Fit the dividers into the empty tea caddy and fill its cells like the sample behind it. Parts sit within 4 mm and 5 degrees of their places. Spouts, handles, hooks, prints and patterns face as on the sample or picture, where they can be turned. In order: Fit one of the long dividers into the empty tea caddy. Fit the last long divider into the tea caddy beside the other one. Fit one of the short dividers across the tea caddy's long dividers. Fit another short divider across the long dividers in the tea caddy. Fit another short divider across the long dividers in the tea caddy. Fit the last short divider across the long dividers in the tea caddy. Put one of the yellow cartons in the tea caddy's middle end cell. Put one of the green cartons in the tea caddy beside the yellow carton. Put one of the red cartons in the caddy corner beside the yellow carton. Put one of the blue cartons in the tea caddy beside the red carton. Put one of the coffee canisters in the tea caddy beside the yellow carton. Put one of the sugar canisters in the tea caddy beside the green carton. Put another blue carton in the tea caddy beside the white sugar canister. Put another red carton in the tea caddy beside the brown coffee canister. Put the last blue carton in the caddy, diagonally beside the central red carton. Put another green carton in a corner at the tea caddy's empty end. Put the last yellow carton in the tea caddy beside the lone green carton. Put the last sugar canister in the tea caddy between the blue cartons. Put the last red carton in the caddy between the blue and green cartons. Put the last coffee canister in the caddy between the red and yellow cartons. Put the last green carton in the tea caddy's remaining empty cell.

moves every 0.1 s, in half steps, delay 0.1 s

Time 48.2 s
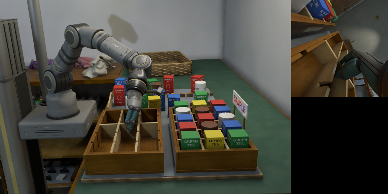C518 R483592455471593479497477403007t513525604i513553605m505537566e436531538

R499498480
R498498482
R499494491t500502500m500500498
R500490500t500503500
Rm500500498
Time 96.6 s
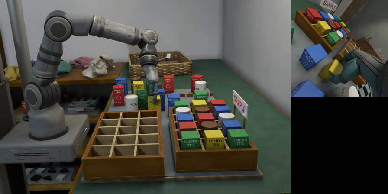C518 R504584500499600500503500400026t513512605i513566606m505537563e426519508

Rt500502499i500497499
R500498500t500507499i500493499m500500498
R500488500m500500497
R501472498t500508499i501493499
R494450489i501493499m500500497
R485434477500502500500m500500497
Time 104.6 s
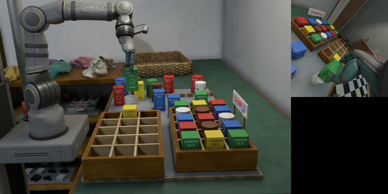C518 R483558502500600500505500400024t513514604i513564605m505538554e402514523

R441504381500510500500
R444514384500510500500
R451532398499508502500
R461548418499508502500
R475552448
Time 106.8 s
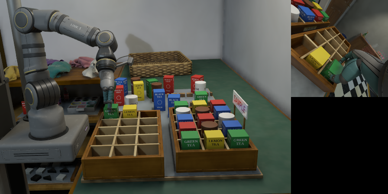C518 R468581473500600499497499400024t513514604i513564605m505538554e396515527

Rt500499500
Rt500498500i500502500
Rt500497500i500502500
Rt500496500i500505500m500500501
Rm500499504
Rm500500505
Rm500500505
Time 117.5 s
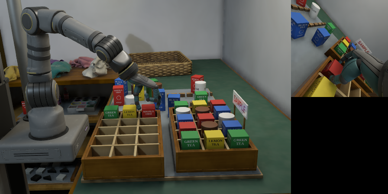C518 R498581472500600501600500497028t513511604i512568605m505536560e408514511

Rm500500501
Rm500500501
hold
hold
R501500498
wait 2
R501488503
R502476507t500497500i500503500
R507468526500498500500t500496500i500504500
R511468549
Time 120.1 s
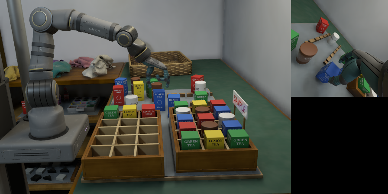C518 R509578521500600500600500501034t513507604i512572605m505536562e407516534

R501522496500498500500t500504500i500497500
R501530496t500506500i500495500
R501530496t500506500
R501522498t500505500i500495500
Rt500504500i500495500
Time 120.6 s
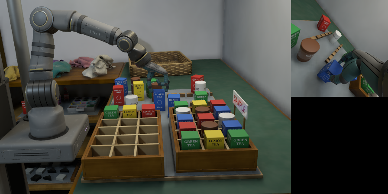C518 R509583521500600500600500502027t513512604i512567605m505536562e408516532

Ri500495500
Rt500501500i501498500
Rt500506499i501494499m500500498
R501498498m500500497
R501486498t500507499i500493499
R500470496m500500497
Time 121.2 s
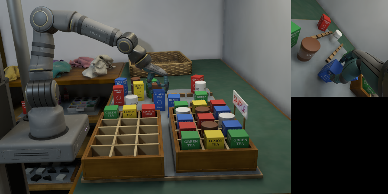C518 R509584520500600500600500502024t513514604i513565605m505536561e409516531

R497448480m500500497
R494434459
R488432425e494498489
R484438397502502501500m500500498e500496478
R482444380e504494467
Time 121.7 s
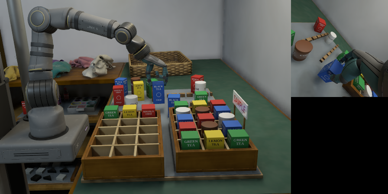C518 R508574515500600500600500502023t513514604i512564605m505536557e407515531

R480448373
R481452371499502502500m500501498
R479454370499504502500
R479458370
R479464370500504500500
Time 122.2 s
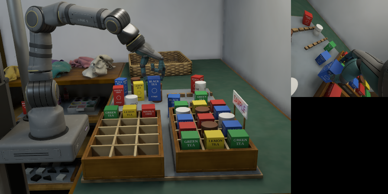C518 R503562488500600501600500500024t513514604i512564605m505537554e408514521

R480478374
R482496384
R486526407498502499500
R491552434
R495560464
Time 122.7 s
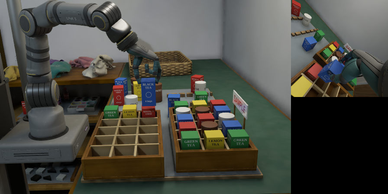C518 R498559462500600501600500498024t513514604i512564605m505537554e408515505

R498552484
R500532496
R500516500
hold
hold
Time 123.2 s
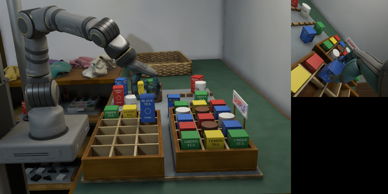C518 R497568458500600500600500498024t513514604i512564605m505537554e409516502

hold
R502508501
R502520501
R502536501
R500548500501502503500e498504484
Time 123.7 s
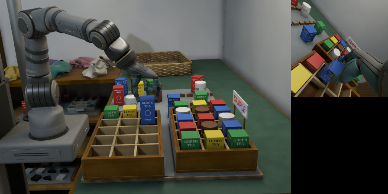C518 R497571458500600500600500498024t513514604i512564605m505537554e409516502

R500552500
R501550498
R502540501
R502528501t501505500i501495500
R502516501t500502500i500498500
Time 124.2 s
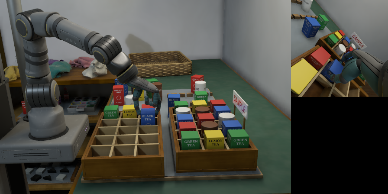C518 R497581458499600500600501497024t513514604i512564605m505537554e408516498

Rt500499500i500501500
R500502500t500499500i500501500
Rt500498500i500502500
Rt500498500i500503500
Rt500496500i500504500
Rm500500502
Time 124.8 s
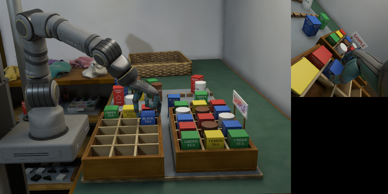C518 R497582458499600500600501497028t513512604i512568605m505537554e408517498

Rm500499505
Rm500500505
Rt500499500m500500505
Rm500500504
hold
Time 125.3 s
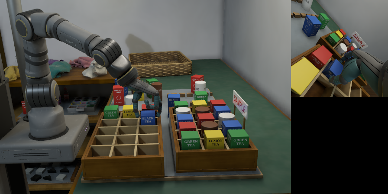C518 R497582458499600500600501497032t513509604i512570605m505537560e408517498

hold
R501488503m500500501
R503474510500498500500t500497500i500503500
R505462532500494500500
R508458559500488500500
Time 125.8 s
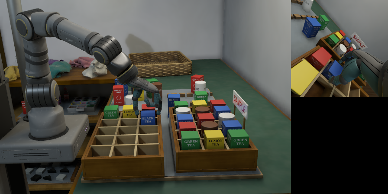C518 R498580459499600500600501497034t512507604i512571605m505537562e408516499

R511468590500482500500
R511482611500480500500
R512494625500478500500
R513500627500476500500
R515502628500476500500
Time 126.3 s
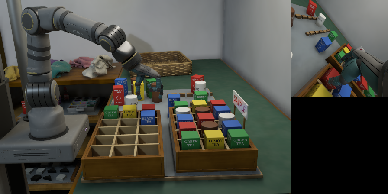C518 R500575480499600500599501511036t512506604i512573605m505537562e408514512

R515502628501476498500e496502561
R513500627503476499500e496504554
R513500627502476501500
R513502627502476501500
R513502629500476500500
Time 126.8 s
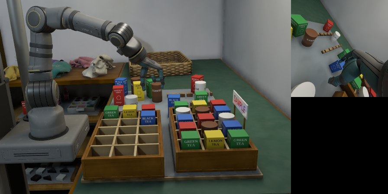C518 R503575508499600500596501528036t512506604i512573605m505537562e408514524

R513502629501476498500e497502514
R513500627501476498500e503500503
R514502621502476501500e511500494
R513506610502478501500e516500487
R511510583502484501500e517500494
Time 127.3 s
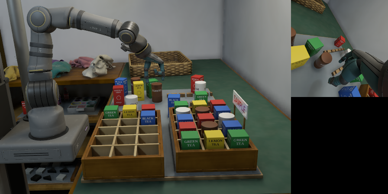C518 R507575535500600500589501545036t512506604i512573605m505537562e408515527

R506512556501490498500
R504508529
hold
hold
R501500498
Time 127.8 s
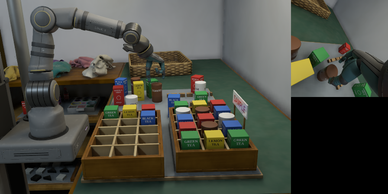C518 R508577545500600500586500550036t512506604i512573605m505537562e410515527

hold
R501502498
R501512498
R500522496t500503500i500497500
R500530496t500506500i500495500
R500532496
R501522498t500505500i500495500
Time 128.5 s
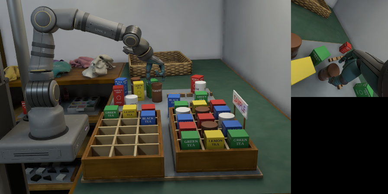C518 R508580545500600500586500550033t512508604i512571605m505537562e410515527

R501512498t500504500i500495500
Ri500495500
Rt500504500i500495500
Rt501503500i501497500
R501496498t500506499i501494499m500500497
R501484498
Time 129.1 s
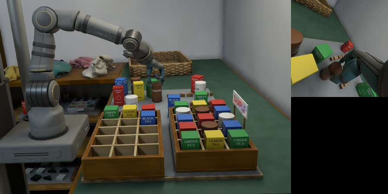C518 R508583545500600500586500550025t513513605i512565605m505537562e411515528

R500468496t501507499i501492499
R495448479m500500497
R488438453e479496481
R480440419501500503500m500500497e474498505
R472446393
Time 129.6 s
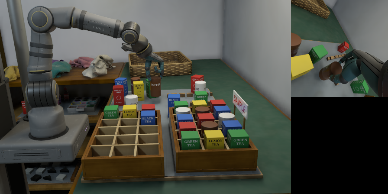C518 R507576541500600500586500550025t513513604i513564605m505537558e409514524

R468452376500502500500t500508499m500500497
R465458369
R465464367
R466466365
R466468365
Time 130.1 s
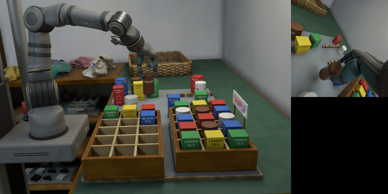C518 R499565514500600500587500550025t513513604i513564605m505537554e405514527

R464470364499502502500
R464470366
R465470367
R465470367500502500500
R465474367
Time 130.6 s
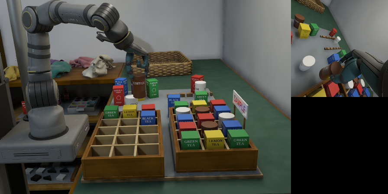C518 R491559485500600500587500549024t513513604i513564605m505537554e406514517

R465484373500502500500
R470500383499502502500
R477530410
R486556437e498510456
R491564467
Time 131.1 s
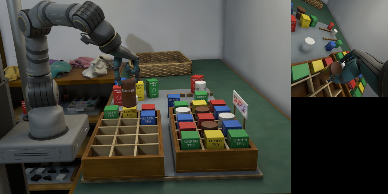C518 R484559461499600501588500548024t513513604i513564605m505537554e409515503

R497554486
R499534497
hold
hold
hold
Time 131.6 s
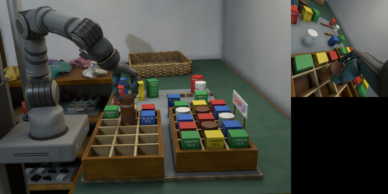C518 R483568458499600500588500548024t513513604i513564605m505537554e408516499

hold
R502508501500502500500
R502520501
R503536499498504499500
R503548499
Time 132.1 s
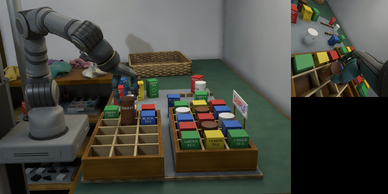C518 R483569458499600500588500547024t513513604i513564605m505537554e408516499

R502552501498504499500
R502550501
R502540501500504500500
R500530500t501505500i500495500
R500516500t500502500i500498500
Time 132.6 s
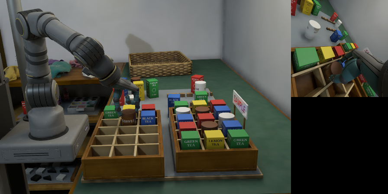C518 R483580458500600499589500545024t513513604i513564605m505537554e408516499

R500508500t500499500i500501500
Rt500499500
Rt500498500i500502500
Rt500498500i500503500
Rt500497500
Ri500503500
Rt500499500m500500504
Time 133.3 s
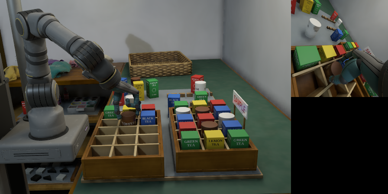C518 R483582458500600499590500544030t513510604i513568605m505537554e408516498

Rm500500505
Rm500499506
Rm500500505
hold
hold
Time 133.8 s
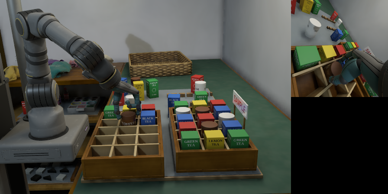C518 R483582458500600499590500544031t513509604i513570605m505536561e408516498

R502488501
R502476505t500497500i500503500
R501464520500502500500
R499462540500504500500
R499472570500506500500
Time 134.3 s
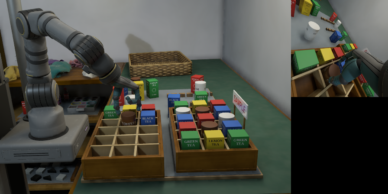C518 R483577460500600499590500544035t513507604i513572606m505537562e408516500

R500484594500508500500
R502496612500508500500
R501502620502508501500
R500504622502508501500e483510616
R499504620502510501500e480520614
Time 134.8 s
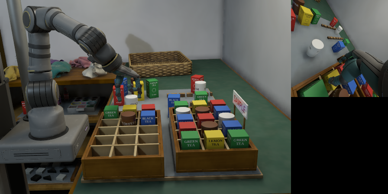C518 R483575482500600499592500539035t513506604i513572605m505537562e406514520

R499506615502510501500e475526604
R500508605502508501500e471528587
R500512577502506501500
R500514549
R500512523500502500500
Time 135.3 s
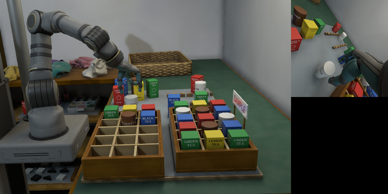C518 R483577504500600500595500533035t513506604i513572605m505537562e401519541

hold
R502502501
hold
hold
R501510498
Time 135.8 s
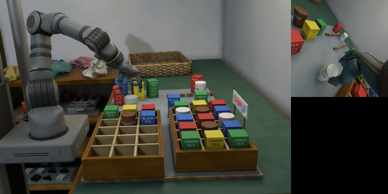C518 R484578506500600499595500532035t513506604i513572605m505537562e400520544

R499522497t500503500i500498500
R499532497502498501500t500506500i500496500
R499532497i500496500
R500522500t500505500i500495500
Rt500504500i500495500
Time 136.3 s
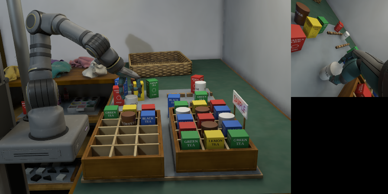C518 R483583506500600500594500533029t513511604i513569605m505537562e400519542

Rt500504500i500495500
Rt500499500i500499500
Rt500503500i500496500
R501498498t501507499i501493499m500500497
R503486499i501494499
R501468496500502500500t501508499i501493499
R496442481500510500500t500508499m500500497e500508522
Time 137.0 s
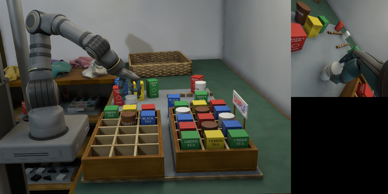C518 R483583506500600500594500533025t513513604i513565605m505537560e400519541

R491422462500520500500e503510525
R482416440500532500500m500500497e508510524
R477422425500540500500e513508516
R475432415500544500500e517504511
R474440411500546500500m500501498e520502503
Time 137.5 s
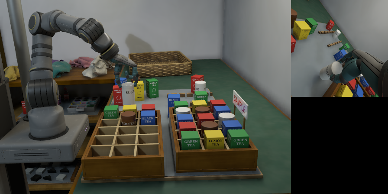C518 R480568497500600500599500517024t513514604i513565605m505537556e401521546

R474446411500548500500e522500498
R474452411500548500500e524498492
R474460411500548500500e525496490
R474472411500548500500
R474492411500548500500
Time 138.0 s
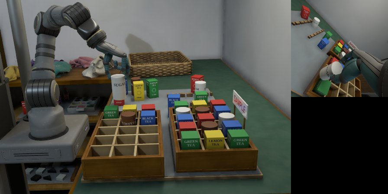C518 R474557478500600501598500482025t513514604i513565605m505538554e406520545

R475512413497546501500
R478540423497540501500
R483560438497532501500e517498489
R490564460500522500500e513500494
R495554479
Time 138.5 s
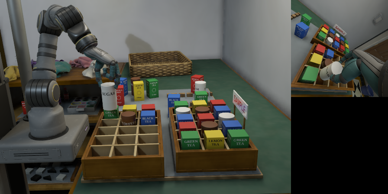C518 R469561461500600500588500452025t513514604i513565605m505538554e410519541

R498534493
hold
hold
hold
hold
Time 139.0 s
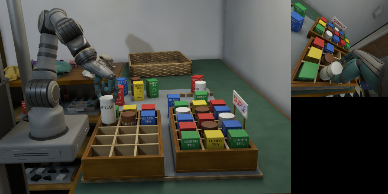C518 R468568459500600500585500448025t513514604i513565605m505538554e411519540

R502508501
R502520501
R502536501499502502500
R501546498
R501552498
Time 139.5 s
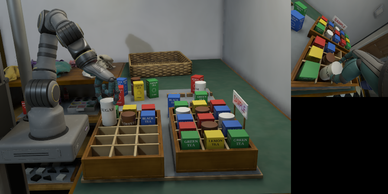C518 R468571459500600500585500448025t513514604i513565605m505538554e410519540

R503550499501500503500
R502540501
R502528501t501505499i500494499
R500516500t500502500i500498500
Rt500499500i500501500
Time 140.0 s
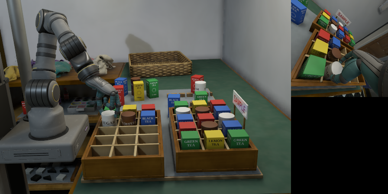C518 R468581459499600500585501447025t513514604i513565605m505538554e410518538

Rt500499500i500502500
Rt500498500i500502500
Rt500498500i500503500
Rt500496500i500504500
Rm500500501
Rm500499504
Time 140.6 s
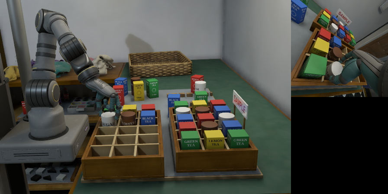C518 R468582459499600500585501447031t513510604i513570605m505538554e410518538

Rm500499506
Rm500499506
hold
Rm500500502
Rm500500501
Rm500500501
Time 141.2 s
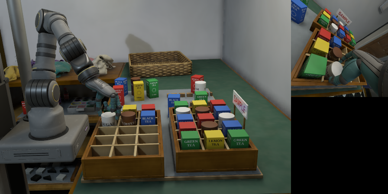C518 R468582459499600500585501447033t513508604i512571605m505536562e410518538

hold
R503498499
R504486501e508504512
R507474505e506506513
R507476505e489498502
Re467490485
Re455486472
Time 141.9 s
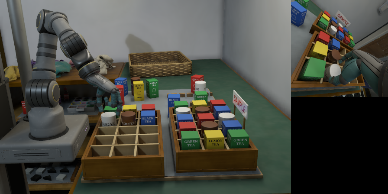C518 R469578460498600500585501447033t513508604i512571605m505536562e410518539

R500500500e454488469
Re456490468
Re460490470
Re465492469
Re466494472
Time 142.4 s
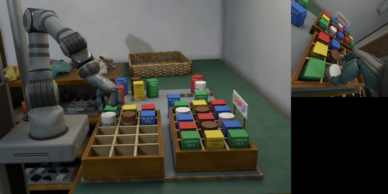C518 R469578460499600500585501447033t513508604i512571605m505536562e400516533

Re468496471
R506498502e471498476
R523484524e479500488
R545470551500498500500
R566470579
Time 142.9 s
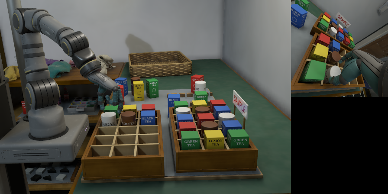C518 R471577462499600500585501447033t513508604i512571605m505536562e394515527

R579482595500496500500
R585494603500496500500
R585500608500496500500
R576502615501496498500
R566504619501496498500
